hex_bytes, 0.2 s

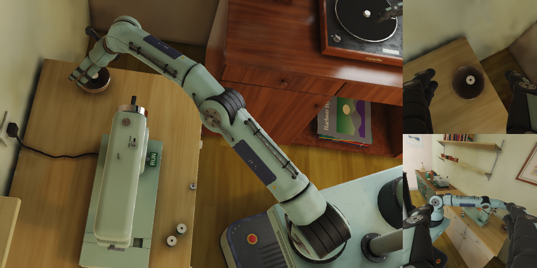R 648 837 657, -77 21 -60, -63 -19 75, 152, tips 0 -92 177, 15 90 178, -15 90 178. L -171 1295 817, -41 89 22, 47 0 88, 152, tips 0 89 177, 15 -86 179, -15 -86 178. Camera 1429, 14 91 40, 99 -15 0

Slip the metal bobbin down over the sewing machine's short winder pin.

80080080080080080000080080080080080080080080080078680A73B82A7DA7E81DD8007A380180086480180085F801
